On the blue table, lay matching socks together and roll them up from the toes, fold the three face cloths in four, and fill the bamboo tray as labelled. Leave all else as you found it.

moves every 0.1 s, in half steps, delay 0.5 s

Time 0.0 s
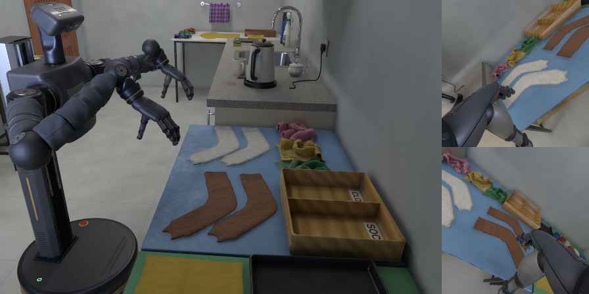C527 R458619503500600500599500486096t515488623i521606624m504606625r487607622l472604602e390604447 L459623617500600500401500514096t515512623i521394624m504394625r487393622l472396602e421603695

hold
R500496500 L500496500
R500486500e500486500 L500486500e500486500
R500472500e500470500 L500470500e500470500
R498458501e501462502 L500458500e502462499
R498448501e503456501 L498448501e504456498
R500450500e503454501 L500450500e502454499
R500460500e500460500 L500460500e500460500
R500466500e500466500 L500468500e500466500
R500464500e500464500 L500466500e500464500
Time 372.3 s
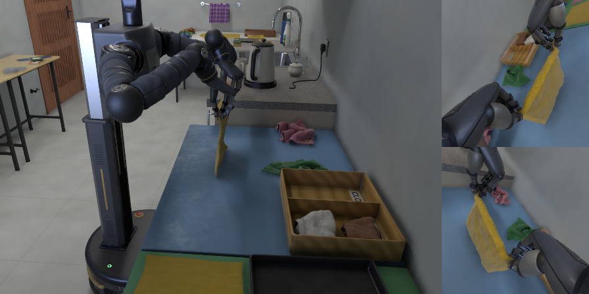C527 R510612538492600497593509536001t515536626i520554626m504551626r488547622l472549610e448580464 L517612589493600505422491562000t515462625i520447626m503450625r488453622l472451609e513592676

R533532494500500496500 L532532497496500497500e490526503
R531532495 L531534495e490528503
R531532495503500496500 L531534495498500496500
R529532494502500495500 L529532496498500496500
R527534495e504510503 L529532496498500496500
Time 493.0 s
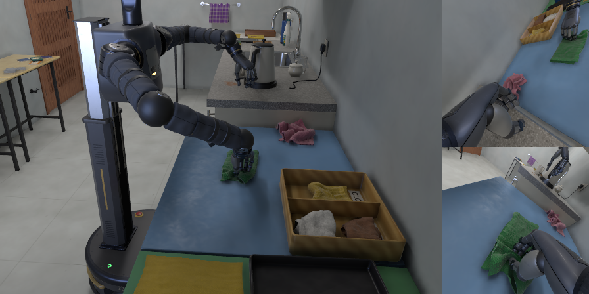C527 R522668535498600507513493599006t517541621i521563626m504562625r487558622l472559609e463585472 L533619659500600500422500562030t515475624i521431625m504430625r487430622l472429609e459575732

R496496497498500501500t501519492
R497486499497500499500
R499474503496500497500
R501468506493502499500i498483494m501492497r500498500l500499500
R500470509489500501500
R502470513487500500500
R503472514484500499500m500492497
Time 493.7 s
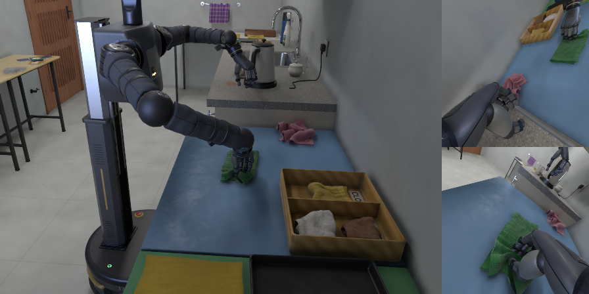C527 R522667534498600506513494599006t517541622i522563626m504561625r487557622l473558609e463584471 L533620659500600500422500562030t515475624i521431625m504430625r487430622l472429609e459575732

R503478514487500500500t502520491
R501484511491500500500i499483494e515476508
R500492504496500500500m501492497
Rl500499500
Rt502521491i500482494r501499500
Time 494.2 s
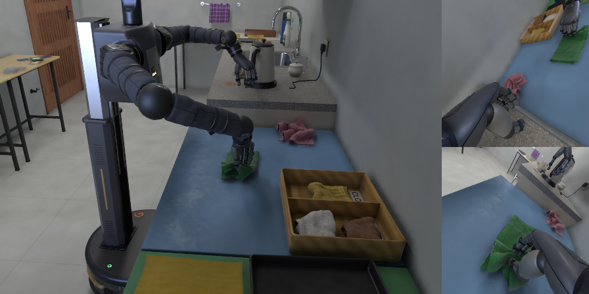C527 R522658537499600495513505599006t517541622i521562626m504561625r487556622l473557609e465577472 L533620659500600500422500562030t515475624i521431625m504430625r487430622l472429609e459575732

hold
Rm500492497r500498499
Rt502522490m500491496
Ri499482493l500499500
hold
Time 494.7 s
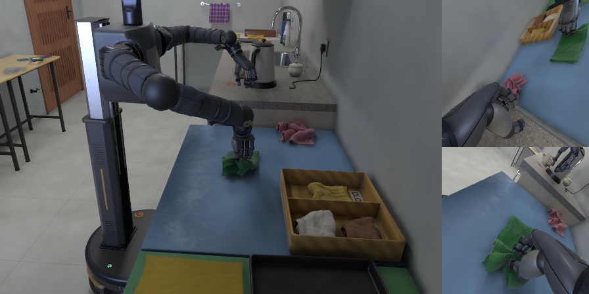C527 R522656538499600491513509599006t517540623i521562626m504560626r487555622l472556609e467574473 L533620659500600500422500562030t515475624i521431625m504430625r487430622l472429609e459575732

hold
R500494504492500502500
R501490511486500503500
R503486519479500502500
R505486522472500503500
R503486523469500505500
R503488523469500505500
R503492523468500503500
R504496525468500503500t502524489e552464561
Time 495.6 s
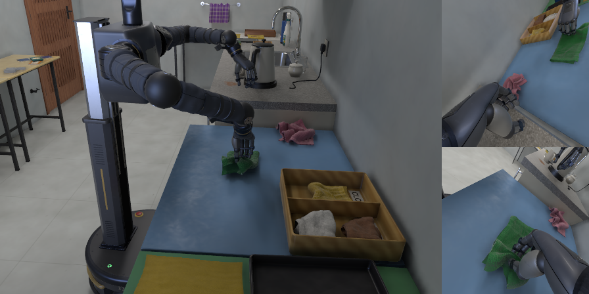C527 R522655539497599484513516598005t517540623i521561626m503560625r487554621l472555609e471570476 L533620659500600500422500562030t515475624i521431625m504430625r487430622l472429609e459575732

R505498527469500505500m501492497
R505500527469500505500r500499500
R503504528469500505500
R505504527469498505500
R504504529469498505500i499484494
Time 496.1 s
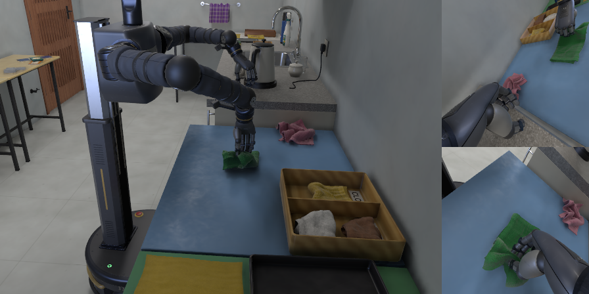C527 R523652545494588454512547588006t517539623i521560625m503559625r487554621l472555609e484561489 L533619659500600500422500562030t515475624i521431625m504430625r487430622l472429609e459575732

R504506529471500504500
R504508529472500503500r501499500
R504510529474500502500t501526488l500499500e524530564
R505516531477500503500e519548555
R504522529478500505500m500493497e515556551
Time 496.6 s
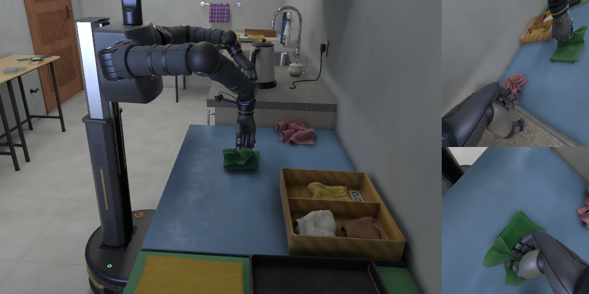C527 R524652551491573432509569572006t517538624i521559625m504558625r487554621l472555609e496559510 L533620659500600500422500562030t515475624i521431625m504430625r487430622l472429609e459575732

R504520525481498503500e510544546
R503516519487498500500e506530538
R500508509e503514519
Re502502504
R499500498 Le498502501
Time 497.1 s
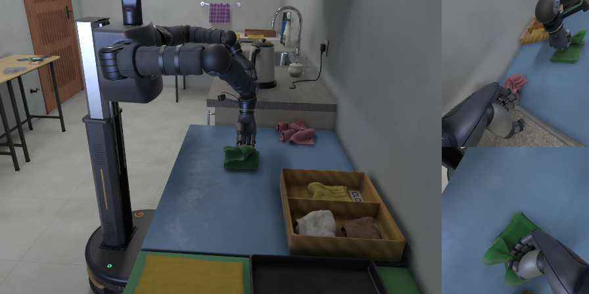C527 R525655559488552415507586551005t517538624i522558625m504557624r488553622l472554609e502568527 L533620659500600500422500562030t515475624i521431625m504430625r487430622l472429609e459574732

hold
hold
hold
hold
hold
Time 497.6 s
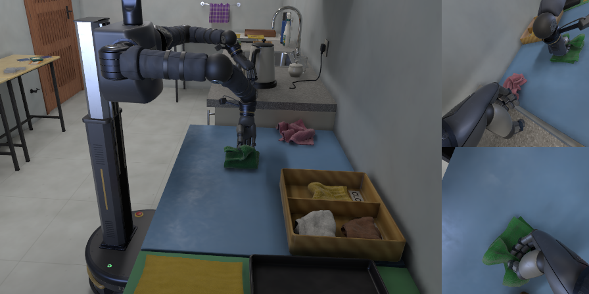C527 R526657561489547412506588546005t517537624i522558625m503557624r488553621l472554609e503572532 L533620659500600500422499562030t515475624i521431625m504430625r487430622l472429609e459575732

hold
R500492500506502499500e498504483
R501484502513502498500e493506461
R500474500521504498500e490500445 Le500500500
R500466500528504497500e487490439
R502462499529504494500i498484494
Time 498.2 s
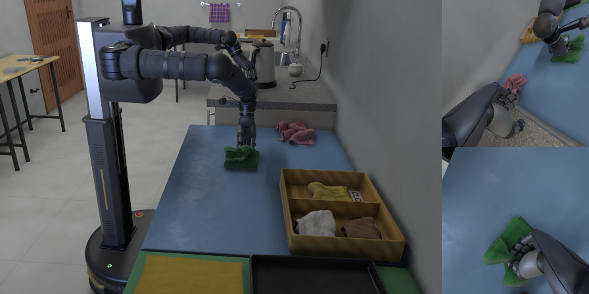C527 R526657562489547413506588547005t517537624i522558625m503557624r488553621l472554609e503571532 L533620659500600500422500562030t515475624i521431625m504430625r487430622l472429609e459575732

R500462500529504494500
R503460501531504495500
R503462501531504495500m501492497
R503462501529508494500
R503460501526514494500t502525489
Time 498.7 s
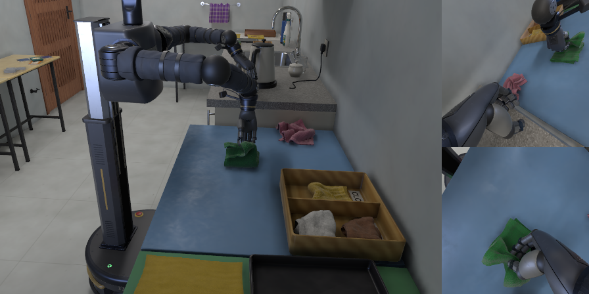C527 R526649562488566426511575565005t516538624i521559625m503558625r488553622l472554609e500570518 L533620659500600500422500562030t515475624i521431625m504430625r487430622l472429609e459575732

R504460500525516492500r500499500
R505460502527516491500i500482493
R505460502527514491500
R506458499525514492500e469488457
R506460499525516492500l500499500
